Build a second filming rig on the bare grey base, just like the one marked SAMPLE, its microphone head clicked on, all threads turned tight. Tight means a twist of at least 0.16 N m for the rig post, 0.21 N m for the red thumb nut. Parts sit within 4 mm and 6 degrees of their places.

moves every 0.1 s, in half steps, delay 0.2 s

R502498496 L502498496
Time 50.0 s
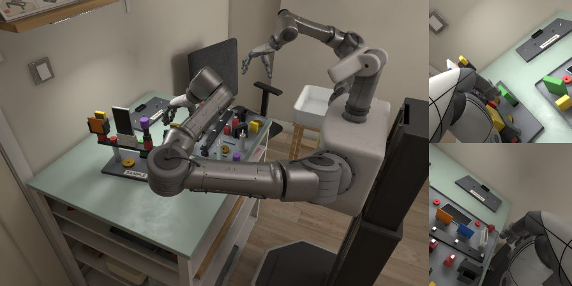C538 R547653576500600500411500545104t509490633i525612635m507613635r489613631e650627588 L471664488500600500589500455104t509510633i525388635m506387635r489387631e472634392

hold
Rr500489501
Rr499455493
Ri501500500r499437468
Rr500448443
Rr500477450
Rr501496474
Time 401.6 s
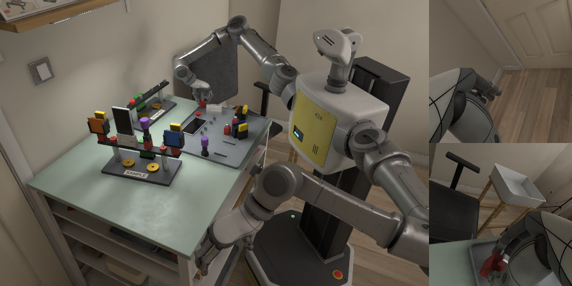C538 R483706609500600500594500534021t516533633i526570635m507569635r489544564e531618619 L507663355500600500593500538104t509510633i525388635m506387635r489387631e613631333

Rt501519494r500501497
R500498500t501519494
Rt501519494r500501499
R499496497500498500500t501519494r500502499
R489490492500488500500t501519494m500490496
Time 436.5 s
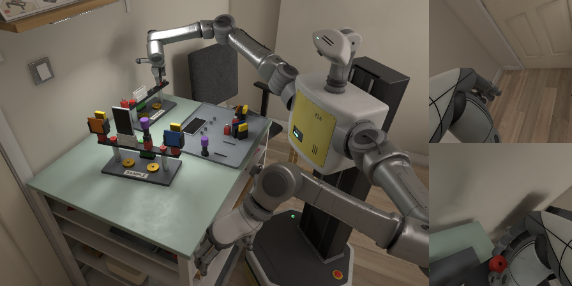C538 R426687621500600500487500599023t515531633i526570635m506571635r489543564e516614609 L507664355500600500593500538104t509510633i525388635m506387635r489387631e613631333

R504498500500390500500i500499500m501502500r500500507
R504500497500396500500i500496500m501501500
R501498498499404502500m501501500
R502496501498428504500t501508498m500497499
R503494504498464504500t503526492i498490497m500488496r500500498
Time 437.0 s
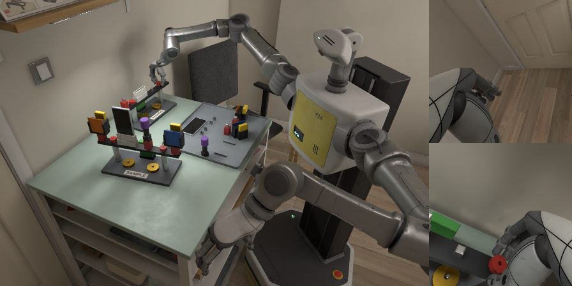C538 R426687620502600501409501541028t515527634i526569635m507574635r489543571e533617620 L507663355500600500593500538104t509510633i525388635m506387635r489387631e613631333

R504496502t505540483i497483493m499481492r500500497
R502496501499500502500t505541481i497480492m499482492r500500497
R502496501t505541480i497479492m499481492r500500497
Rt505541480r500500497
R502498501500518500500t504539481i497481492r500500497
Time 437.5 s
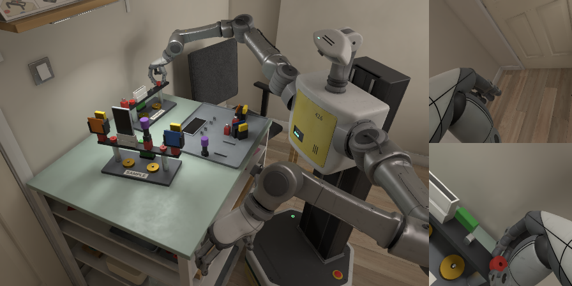C538 R426687620500600500403500526018t516534633i525566634m506570634r489544568e535618621 L507664355500600500593500538104t509510633i525388635m506387635r489387631e613631333

R502498501500554500500t504535484i497483493m500483493r500501497
R502498501500582500500t503530487i497486494m500486494r500501497
R502498501500600500500t502526490i497488496m500487495r500501497e440484465
R502498501501610498500t501519494i498491497m499491497
R504496502503614499500t500507498i500496499m500496499r500500501
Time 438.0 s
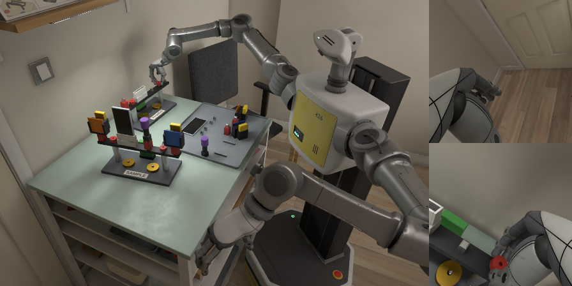C538 R426687620500600499423501563018t516534633i525567635m507570634r489545563e528616617 L507663355500600500593500538104t509510633i525388635m506387635r489387631e613631333

R504498500503606499500t500500499i500499500m500499500
R504498500504568497500t500500499i500500499m500501500
R505498498502516496500i500500499
R506498501501456498500t500501500i500501500m500501500
R504496500500412500500t500498500i500502500m500503500
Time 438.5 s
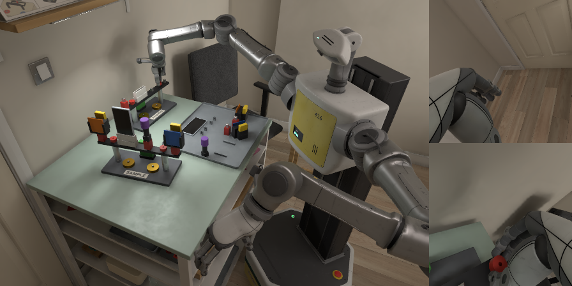C538 R425687621500600500493500600023t516531633i526569635m507572635r489545563e513614607 L506664355500600500593500538104t509510633i525388635m506387635r489387631e613631333

R504496500499392502500t499497500i500503500m500504500
R504498500499388502500t499497501i499502500m500499500r500499508
R504498497499394502500i499502501m500496501
R502496496499404502500t500498501i500502501
R500494500499428502500m500496500
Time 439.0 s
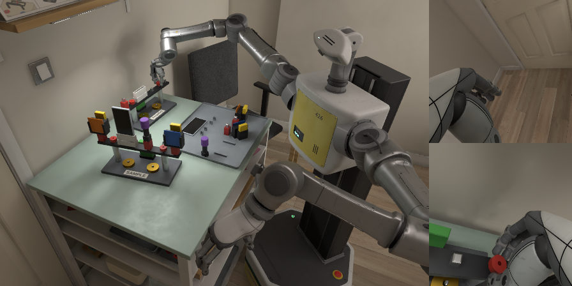C538 R426687621501600500422501563029t515528634i526572635m507574635r489544568e531616619 L507663355500600500593500538104t509510633i525388635m506387635r489387631e613631333

R501494503500464504500t501509498i500496499m500496498
Rt503527492i498487496m499489495r500500497
Rt505541482i497479493m499482491
Rt504537483m499482491r500500497
R501496498498518499500t504539481i498481493m499480490r500500497
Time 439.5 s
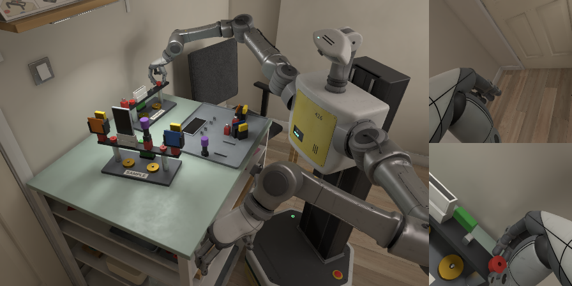C538 R426687621500600500404500527020t516533633i525569634m506569634r489544570e535617621 L507663355500600500593500538104t509510633i525388635m506387635r489387631e613631333

R502496496498554499500t504539481r500500497
R501496498500582500500t504538482i497482493m500481491r500500497
R500496500502600501500t503534484i496483494m501483492r500501497e440486465
R500496500503610499500t502525490i497488496m501487495r500500498
R500494500503614499500t500509498i500495499m500495499r500500501
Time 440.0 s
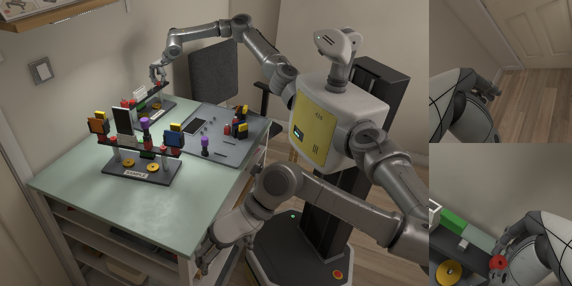C538 R426687620500600498423501564018t516534633i526568634m505569634r489544565e528616617 L507663355500600500593500538104t509510633i525388635m506387635r489387631e613631333

R503496499503606499500t500501500i501500500m499500500
R503496499503568499500t500500499m499500500
R503496499504518497500t500501499i500501499m499501499
R504496500503458499500t500500499m500501499
R504496500500412500500t500499500i500503500m500503500
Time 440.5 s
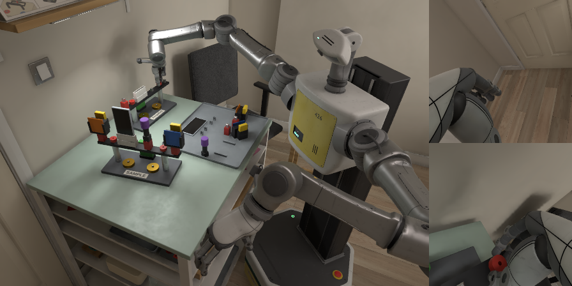C538 R426687621499600499493501600022t515531633i526570635m504570635r489544565e513615607 L507664355500600500593500538104t509510633i525388635m506387635r489387631e613631333

R504496500500392500500i501504501m500503500
R504496500500388500500t499496501i499503501m502501501r500499506
R502498496499394502500i499498501m502498501
R503498499497404501500m502497501
R502496501498428504500i500496500m501496500
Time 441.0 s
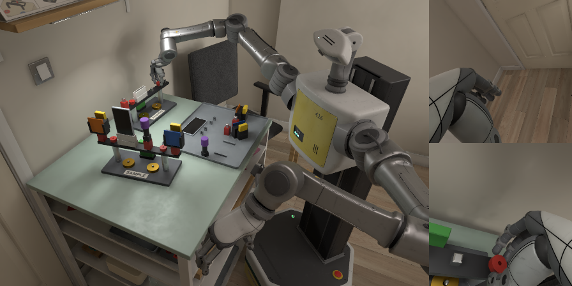C538 R426687620502600500422501563029t515529634i526574635m505573635r489543569e531616619 L507663355500600500593500538104t509510633i525388635m506387635r489387631e613631333

R501494503498464504500t500507499i500497499m500496499
R502496501498490504500t502525493i498489497m500489496r500501498
Rt505539483i497482493m499482491r500500497
Rt504536485r500500497
R503496499t504538482i498482493m499481490r500500497
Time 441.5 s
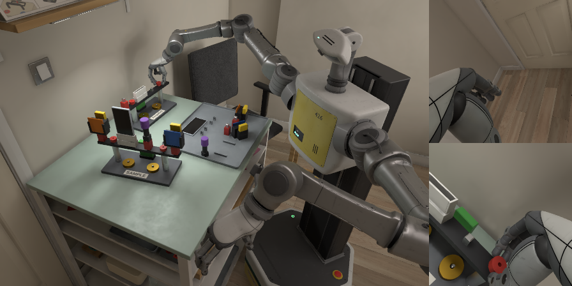C538 R426687621500600500403500526021t516532633i525568635m507569635r489544570e535617621 L507663355500600500593500538104t509510633i525388635m506387635r489387631e613631333

R503496499500520500500t504539481r500500497
R503496499501554498500t504537483i498484494r500500497
R503496499501582498500t502530488i497487496m499484493r500500497
R500496500502600501500t501522492i497491497m499487494r500501497e440486465
R502496501502610501500t501517494i498493497m500490496
